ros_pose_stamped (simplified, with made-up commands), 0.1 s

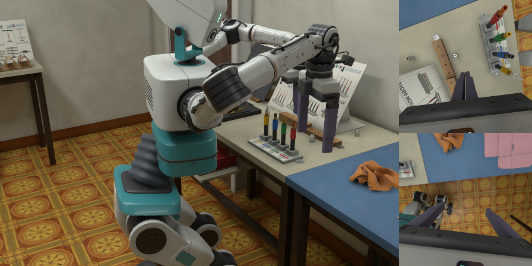R 306 -405 243, 0 0 -100, 0 -100 0, 128. L 516 114 115, 1 0 -100, -100 -9 -1, 4. Base. Camera -241 -1393 718, 22 90 -39, 97 -24 -2
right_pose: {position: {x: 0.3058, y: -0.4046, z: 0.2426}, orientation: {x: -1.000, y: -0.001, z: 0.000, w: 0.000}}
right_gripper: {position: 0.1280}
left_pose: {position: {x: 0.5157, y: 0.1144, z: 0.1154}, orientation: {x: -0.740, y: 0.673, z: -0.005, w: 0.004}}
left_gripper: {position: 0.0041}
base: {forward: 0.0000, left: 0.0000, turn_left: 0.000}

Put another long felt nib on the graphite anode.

right_pose: {position: {x: 0.3058, y: -0.4045, z: 0.2424}, orientation: {x: -1.000, y: 0.000, z: 0.000, w: 0.000}}
left_pose: {position: {x: 0.4702, y: 0.1005, z: 0.1421}, orientation: {x: -0.690, y: 0.723, z: 0.001, w: 0.002}}
left_gripper: {position: 0.0003}
